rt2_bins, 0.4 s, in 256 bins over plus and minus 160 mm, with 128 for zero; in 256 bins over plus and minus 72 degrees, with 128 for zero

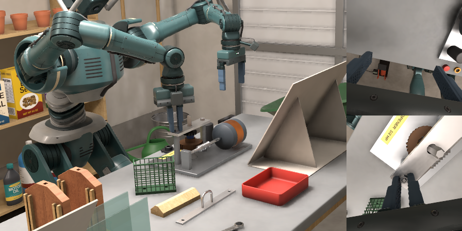R 467 -74 127, 1 1 -100, 60 80 1, 13. L 410 321 170, 0 0 -100, 0 -100 0, 110. Base. Camera 1489 -1330 625, -61 74 -27, 78 62 -6

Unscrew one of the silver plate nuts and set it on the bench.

0 128 128 128 128 128 149 255 128 128 128 128 128 128 0 128 128 128
